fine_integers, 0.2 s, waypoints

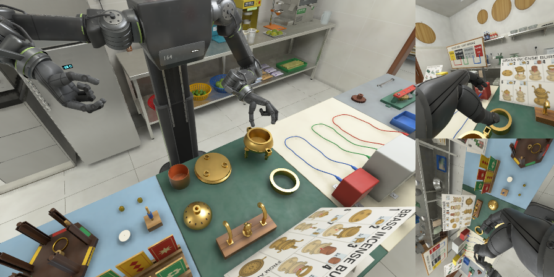R 426 -329 491, 49 87 -5, 20 -17 -96, 31, tips 13 17 105, 20 61 106, 5 61 105, -8 34 56, -18 32 50. L 477 134 243, 64 -24 -73, -67 -64 -38, 59, tips 13 -3 104, 20 -75 105, 5 -76 105, -8 -34 55, -18 -33 50. Base. Camera 872 -298 705, -64 33 -69, 49 87 -4
42580,-32882,49060,-16450,2061,-5990,3070,1263,1747,10459,1962,6091,10561,518,6063,10532,-838,3356,5570,-1802,3244,4997,47674,13399,24258,-25390,12902,-11099,5922,1275,-348,10447,1965,-7505,10535,540,-7553,10527,-797,-3420,5501,-1762,-3288,4992,0,0,0

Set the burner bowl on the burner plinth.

42074,-32380,47966,-14833,2450,-4586,3067,1274,1727,10460,1960,6106,10564,516,6077,10537,-843,3363,5494,-1780,3235,4990,43115,13758,21611,-23901,12195,-9330,5895,1284,-341,10446,1961,-7506,10534,539,-7564,10529,-800,-3432,5493,-1746,-3289,4990,0,-11,0
